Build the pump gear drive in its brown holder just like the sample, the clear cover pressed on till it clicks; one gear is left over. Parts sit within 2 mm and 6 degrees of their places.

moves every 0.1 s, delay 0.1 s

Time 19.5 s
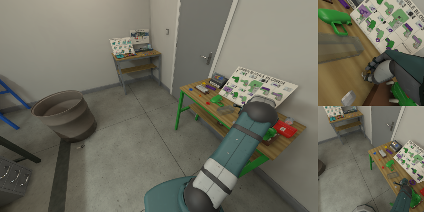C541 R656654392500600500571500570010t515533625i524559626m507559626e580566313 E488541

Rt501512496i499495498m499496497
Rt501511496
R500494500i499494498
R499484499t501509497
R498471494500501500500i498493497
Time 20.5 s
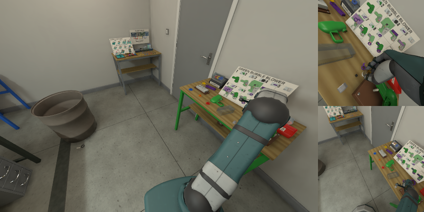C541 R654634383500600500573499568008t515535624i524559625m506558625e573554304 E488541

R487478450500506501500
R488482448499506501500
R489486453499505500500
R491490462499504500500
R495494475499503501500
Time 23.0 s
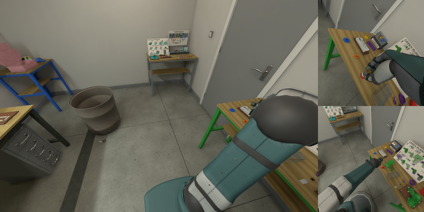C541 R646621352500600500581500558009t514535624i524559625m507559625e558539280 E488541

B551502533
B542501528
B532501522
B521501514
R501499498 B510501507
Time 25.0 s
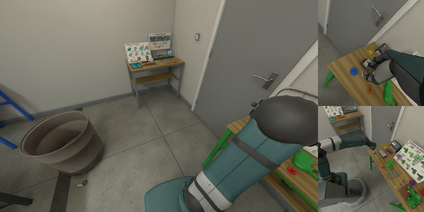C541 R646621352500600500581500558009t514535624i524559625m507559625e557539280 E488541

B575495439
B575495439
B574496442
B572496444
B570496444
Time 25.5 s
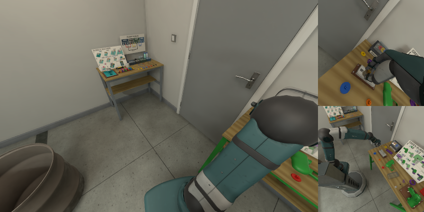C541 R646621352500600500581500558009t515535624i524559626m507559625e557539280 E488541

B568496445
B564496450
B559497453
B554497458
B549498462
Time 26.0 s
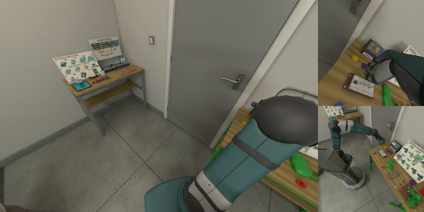C541 R646621352500600500581500558009t515535624i524559626m507559625e557539281 E488541

R500500500 B543498467
B536498472
B530499477
R500500500 B523499484
R499500501 B515499489
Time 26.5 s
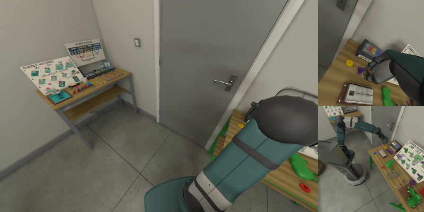C541 R646621352500600500581500558009t515535624i524559626m507559625e557539282 E488541

B507499493
hold
hold
B500500500 E497500
E482500
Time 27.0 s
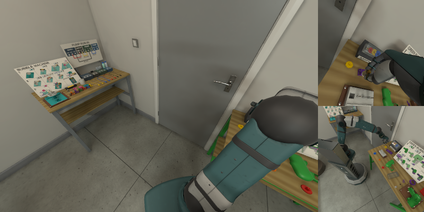C541 R646621352500600500581500558009t515535624i524559626m507559625e557539284 E488541

E454499
E420499
E388498
Rt502509497i498492497 E364498
E351497
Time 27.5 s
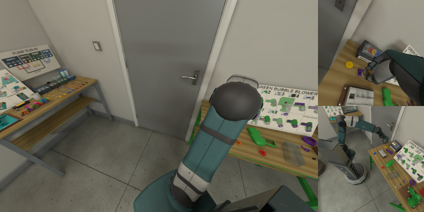C541 R596621395500600500557500582009t515535624i524559626m507559625e535539301 E469541

E351497
E364498
E388498
E422499
hold
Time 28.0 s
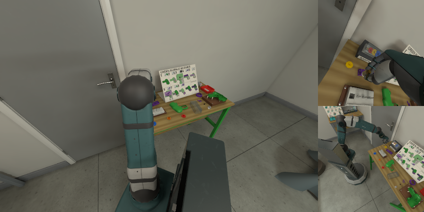C540 R462622419500600500489500599009t515535624i524559625m507559625e477539308 E428540

hold
hold
hold
hold
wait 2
R506506494500501500500
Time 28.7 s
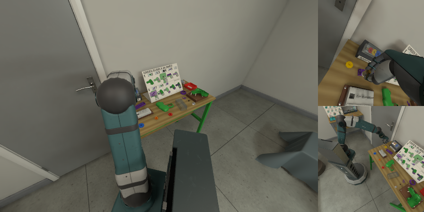C540 R442622415500600500479500598009t515535624i524559625m507559625e469539306 E422540

R512512488501502500500
R518518483502503500500
R520521480501503500500
R519519482501503500500
R515515486501503500500
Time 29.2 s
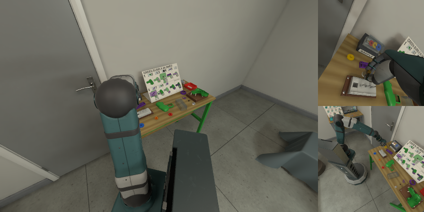C540 R449630407500600502483498599009t515535624i524559625m507559625e471538302 E422540

R509510492
R504507497
R501504500
R500503501
R500503500
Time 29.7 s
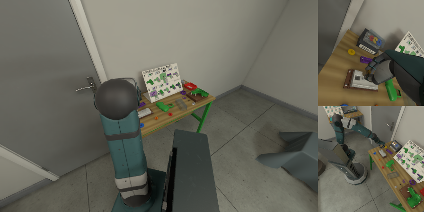C540 R453634404500600502485498599009t515535624i524559625m507559625e472537300 E422540

R500502500t503510497m500498500
R500501500
hold
hold
hold
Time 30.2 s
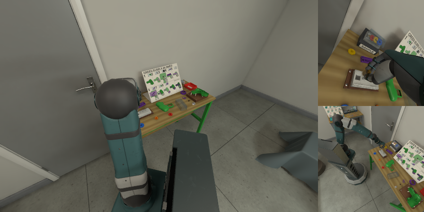C540 R453635405500600502485498599009t516535624i524559625m507558625e472537300 E422540

R500511501
R501521501499500500500
R501525501
R500522500
R500516500
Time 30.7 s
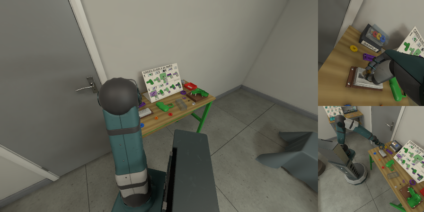C540 R453643405500600501485499599009t516535624i524559625m507558625e471539305 E422540

R500511500
R500508500
R500507500
R500508500
R500509499
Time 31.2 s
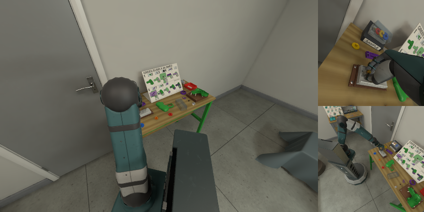C540 R453648405500600502485498599009t516535624i524559625m507558625e471540308 E422540

R500506499
Rt501506498i498494498m500500499
Rt501507498i498493498
R500501500t501508497m500498499
Rt501507498i499494498m500498500
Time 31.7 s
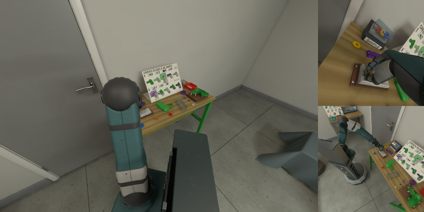C540 R453650405500600502485498599009t515535624i524560626m507559625e471541310 E422540

Rt500502499i500498499m500499500
Rt500499500i500501500m500501500
Rt500497500i500503500m500503500
Rm500503500
hold
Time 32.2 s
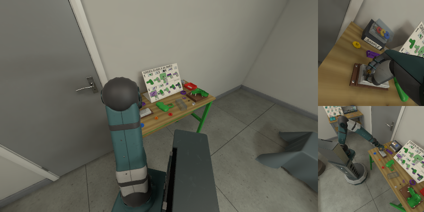C540 R453650405500600502485498599012t515534624i524561626m507561625e471541310 E422540

R500500500
R500497500i500501500
R501491500500501500500t501498501
R506481501500502500500
R515474502500503500500t501500500
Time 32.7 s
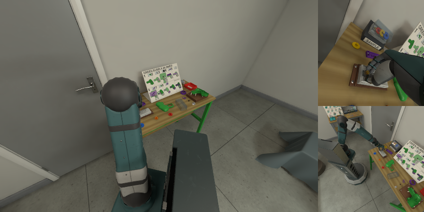C540 R454646405500600501486499599016t516531624i524563625m507562625e471540307 E422540

R529476503500506500500t499500500
R543482505500509500500t499500500
R551490506500511500500
R554495506499512500500
R555498505499511500500
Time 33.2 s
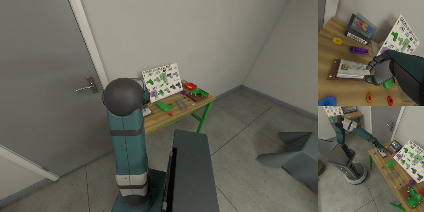C540 R472638407500600501501499600016t515531624i524563625m507562625e475538303 E422540

R556499506500511499500
R556500506500511499500
R556501505500511500500
R556503505500511500500
R555507505500510499500
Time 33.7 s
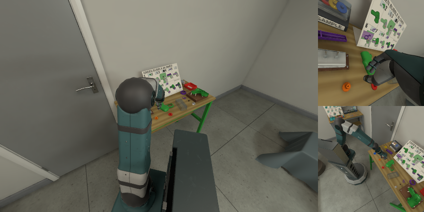C540 R499638410500600501521500598016t515531624i524563625m507562625e481539306 E422540

R552514505499509499500
R546521504500508500500
R532524502500506500500
R517523500
R507514500
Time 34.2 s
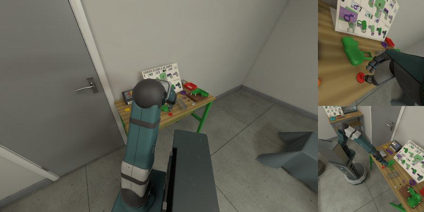C540 R520647412499600500534501594016t515531624i524563625m507562625e489544315 E422540

R503506499
hold
hold
hold
R500509499t500498500i500501500m500502500
R499517498
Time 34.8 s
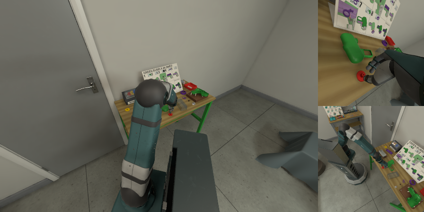C540 R521650412500600500534500594016t515531624i524563625m507562625e490545317 E422540

R499518499i500501500
R500512500
R500507500
hold
hold
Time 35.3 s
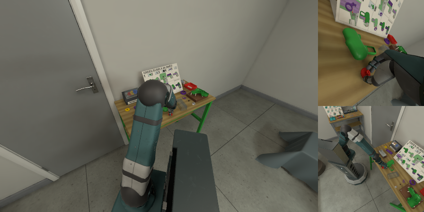C540 R521656412500600500534500594019t515529624i524564625m507564625e491547320 E422540

Rt500506500i500496500m500495500
hold
Ri500495500m500495500
Rt500500499i500495500m500495500
Rt500499500i500495500m500495500
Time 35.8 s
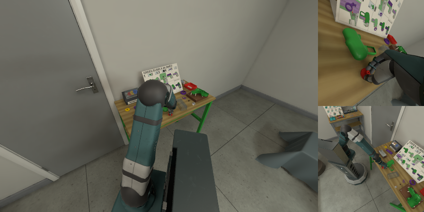C540 R521656412500600500534500594011t515533625i524560625m507559625e491547320 E422540

Ri500495500m500495500
Ri500494500m500495500
Rt500502500i500499500m500499500
Rt501506499i499498499m499499499
Rt501507498
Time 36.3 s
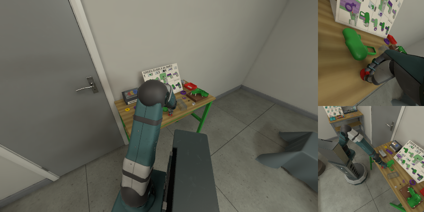C540 R521656412500600500534500594006t515532625i524553626m507553625e491547320 E422540

R500500500t501508498i499496499m500497499
R499492500
R497481500t501505499
R492468499500498500500t501505499i499494498
R485461499500497500500
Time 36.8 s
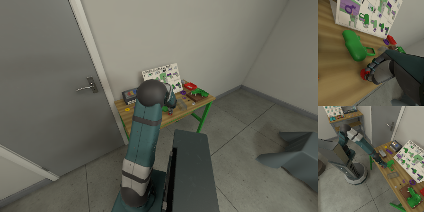C540 R520653412500600500534500594002t514536624i524555626m507550624e490546318 E422540

R472463498500495500500
R459471498500492500500
R451481498500490500500
R448490498499490500500
R446496497499489501500
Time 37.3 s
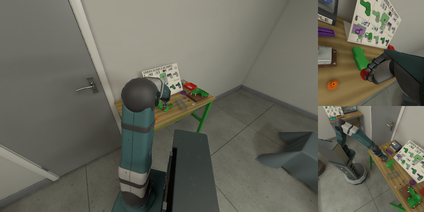C540 R505637411501600500523500597001t514535624i525554626m507550624e483540307 E422540

R444499498500489500500
R443500497500489500500
R443500497500489501500
R444500498500489501500
R447500498500489500500
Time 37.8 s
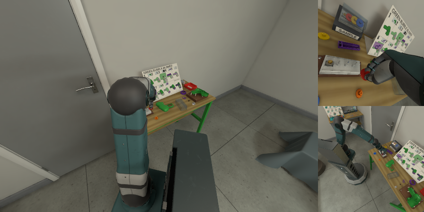C540 R477635409500600500503500600001t514535624i525554626m507550624e477538304 E422540

R455500498500491500500
R466500498500493501500
R480502499t503505499i498494498
R491504499
R497505500
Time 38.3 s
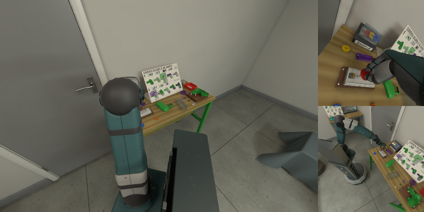C540 R458636408500600500489500599002t514535624i524554626m507550624e473538304 E422540

R498504500
R499503500
hold
R500501500
hold
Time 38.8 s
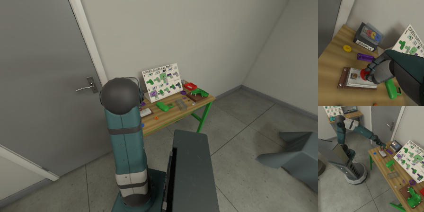C540 R457637408500600500489500599002t515535625i524554626m507550624e472539305 E422540

hold
hold
R502506501500502501500
R503511502501504502500
R502511501501503502500
R500508500
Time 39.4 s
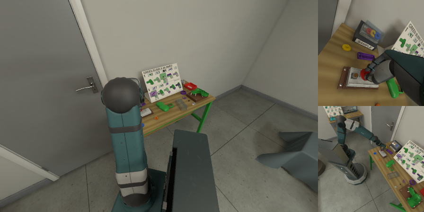C540 R458641409498600500493499600002t515535625i524554626m507550624e472539306 E422540

R500508500
R500509500
R500510500
R500509500
R500506500
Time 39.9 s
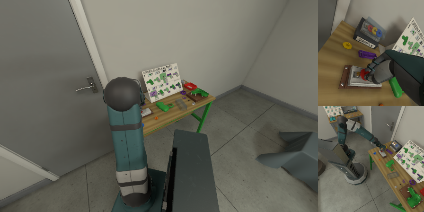C540 R458645409498600501493499600002t515535625i524554626m507550624e472540309 E422540

hold
hold
Rt501503499i499498499
R500500500t500499500i500499500
Rt500498500i500502500m500502500
Rt500496500i500504500m500505500
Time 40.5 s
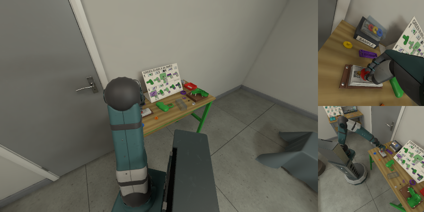C540 R458646409498600501493499600003t515534625i524555626m507550624e472541310 E422540

Rt501491500i501510499m500513501
Rt501491500i500512499
Rt500497500i500507500m500508501
Rt500502500i499502500
R500497500t500504500i500499500
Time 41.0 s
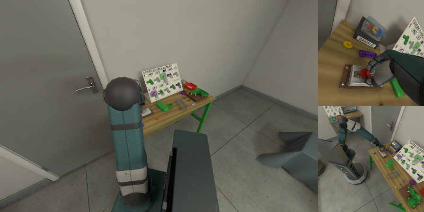C540 R458646409498600501493499600024t515525625i524566625m507563625e472541310 E422540

R500493500m500501500
R495487503500499500500i500499500
R487482507500497500500
R475483514499494499500
R463488520499492499500
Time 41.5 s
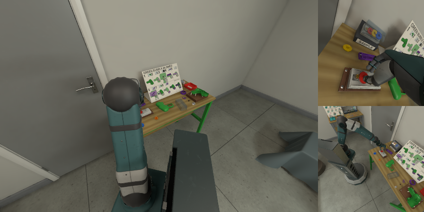C540 R455641410498600501491499600020t515529625i524565625m507564625e472540308 E422540

R454496524500491500500
R451501525500491500500
R453508523500492500500
R458518521501493500500
R467525516501494500500
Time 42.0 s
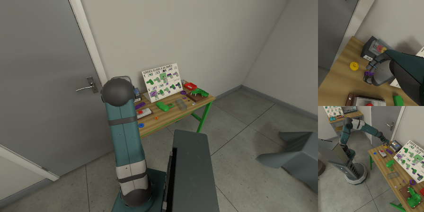C540 R434639422499600499476501597020t515529625i524565625m507564625e464546319 E422540

R480526509501496499500
R491520504
R496510501
R498503500500500500500
hold
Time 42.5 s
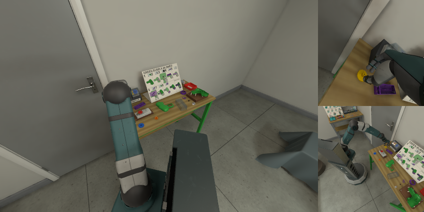C540 R424650427500600500470500595020t515529625i524565625m507564625e459553327 E422540

hold
hold
R500508501
R500516501
R500517501
R500512500
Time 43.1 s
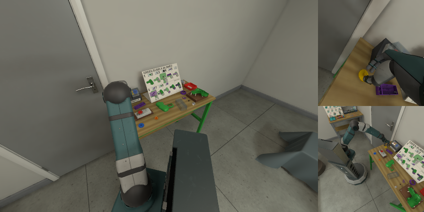C540 R424653427500600500470500595020t515529625i524565625m507564625e459554329 E422540

R500506500
R500503500
hold
hold
Rt500506500i500495500m500495500
hold
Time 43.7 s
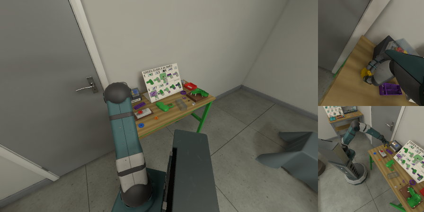C540 R424656427500600500470500595020t515529625i524564625m507564625e458555330 E422540

Rt500506500i500495500m500495500
Rt500499500i500495500m500495500
Ri500495500m500495500
Ri500494500m500494500
Ri500494500m500494500
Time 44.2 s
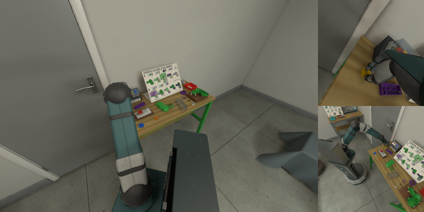C540 R424656427500600500470500595009t515532625i524557626m507557626e458555330 E422540

Rt500506498i500499499m500499499
Rt501509497i499499498m499499498
Rt501508498
R501495500i499498499m500498499
R501486499
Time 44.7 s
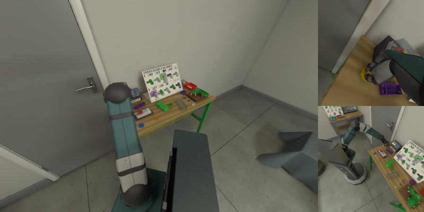C540 R424656427500600500470501595003t515536624i524554625m506554625e459555330 E422540

R505474498500501500500t500504499
R511463496500502500500
R521461492500503500500
R533467486500505500500
R542477483500507500500
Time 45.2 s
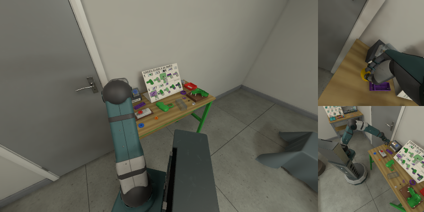C540 R429643425500600500472500596003t515536624i524554625m507554625e462549323 E422540

R547486481500508500500
R549493481499509500500
R550497481499509500500
R545499483500508499500
R536500487500506499500
